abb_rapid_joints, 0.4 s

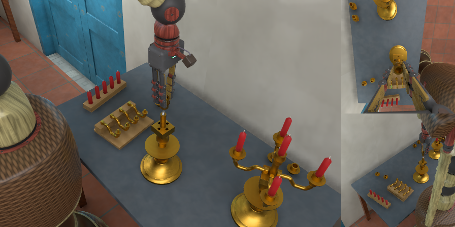R joints 27 -5 33 106 -1 46 -126, 433 -205 1089, 0 -1 -100, -99 -17 0, 28. Torso joints 294. Base. Camera -22 -741 1700, 48 53 -70, 77 -64 4
MoveAbsJ [26.8,-4.6,32.6,106.1,-0.5,45.6,-126.0], vmax, fine, tool0;
g_MoveTo 27.7;
Set_torso [294.3];
Set_base [0.0,0.0,0.0];

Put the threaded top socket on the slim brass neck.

MoveAbsJ [27.0,-4.8,32.8,106.5,-0.4,45.2,-126.7], vmax, fine, tool0;
g_MoveTo 0.3;
